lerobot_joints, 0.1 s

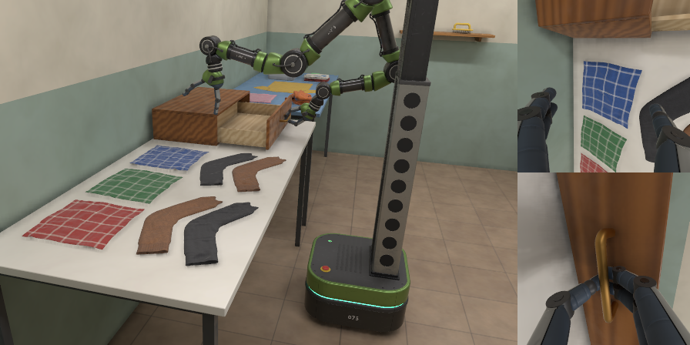R joints -5 -29 107 -3 -53 6, 432 -205 79, 91 0 -42, 42 0 91, 0, tips 0 -3 142, 12 1 144, -12 1 144. L joints 0 38 67 0 -116 0, 728 221 235, 48 0 -88, -88 0 -48, 126, tips 0 75 145, 12 -74 147, -12 -74 147. Torso joints 751. Base. Camera 95 1927 642, 20 -91 -37, -97 -23 3
{"right_j1.pos": -5.2, "right_j2.pos": -29.2, "right_j3.pos": 107.1, "right_j4.pos": -2.9, "right_j5.pos": -52.8, "right_j6.pos": 6.5, "right_grip.pos": 0, "right_thumb_x.pos": 0.0, "right_thumb_y.pos": -3.3, "right_thumb_z.pos": 142.3, "right_index_x.pos": 11.5, "right_index_y.pos": 1.2, "right_index_z.pos": 143.5, "right_middle_x.pos": -11.5, "right_middle_y.pos": 1.1, "right_middle_z.pos": 143.7, "left_j1.pos": 0.0, "left_j2.pos": 37.5, "left_j3.pos": 66.8, "left_j4.pos": 0.0, "left_j5.pos": -115.6, "left_j6.pos": 0.0, "left_grip.pos": 100, "left_thumb_x.pos": 0.0, "left_thumb_y.pos": 75.2, "left_thumb_z.pos": 145.4, "left_index_x.pos": 11.5, "left_index_y.pos": -74.1, "left_index_z.pos": 146.5, "left_middle_x.pos": -11.5, "left_middle_y.pos": -74.1, "left_middle_z.pos": 146.5, "t1.pos": 751.4, "forward.pos": 0.0, "left.pos": 0.0, "turn_left.pos": 0.0}

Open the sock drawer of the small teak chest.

{"right_j1.pos": -5.1, "right_j2.pos": -31.0, "right_j3.pos": 108.4, "right_j4.pos": -2.9, "right_j5.pos": -52.3, "right_j6.pos": 6.5, "right_grip.pos": 0, "right_thumb_x.pos": 0.0, "right_thumb_y.pos": 18.0, "right_thumb_z.pos": 129.3, "right_index_x.pos": 11.5, "right_index_y.pos": -15.2, "right_index_z.pos": 133.5, "right_middle_x.pos": -11.5, "right_middle_y.pos": -15.2, "right_middle_z.pos": 133.6, "left_j1.pos": 0.0, "left_j2.pos": 37.3, "left_j3.pos": 67.2, "left_j4.pos": 0.0, "left_j5.pos": -115.8, "left_j6.pos": 0.0, "left_grip.pos": 100, "left_thumb_x.pos": 0.0, "left_thumb_y.pos": 75.2, "left_thumb_z.pos": 145.4, "left_index_x.pos": 11.5, "left_index_y.pos": -74.1, "left_index_z.pos": 146.5, "left_middle_x.pos": -11.5, "left_middle_y.pos": -74.1, "left_middle_z.pos": 146.5, "t1.pos": 751.7, "forward.pos": 0.2, "left.pos": 0.0, "turn_left.pos": 0.0}
